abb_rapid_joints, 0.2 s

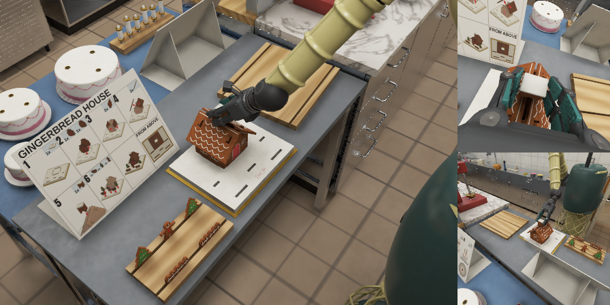R joints 144 -2 34 115 61 31 123, 765 85 188, 71 11 -69, 15 -99 1, 49. Torso joints 603. Camera 65 692 1082, 48 -44 -76, -68 -73 -1
MoveAbsJ [143.9,-2.0,33.6,114.8,61.4,31.1,123.0], vmax, fine, tool0;
g_MoveTo 49.3;
Set_torso [603.4];

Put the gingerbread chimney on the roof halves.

g_MoveTo 59.9;
